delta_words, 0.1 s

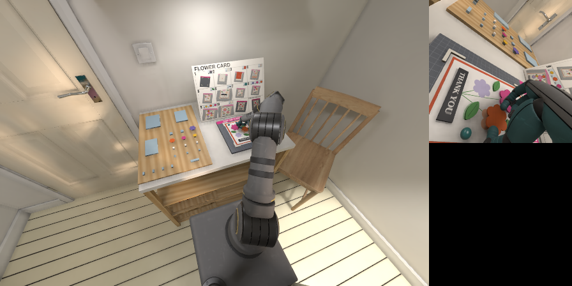R 165 555 567, 0 100 0, -98 0 20, 18, tips 14 16 91, 14 57 91, 6 37 57. Base. Head -18 50. Camera 578, 0 77 64, 100 0 0

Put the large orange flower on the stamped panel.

R left 1 down 8 near 1 close 2t500501500i500498500m500500500 B500500500 E501500
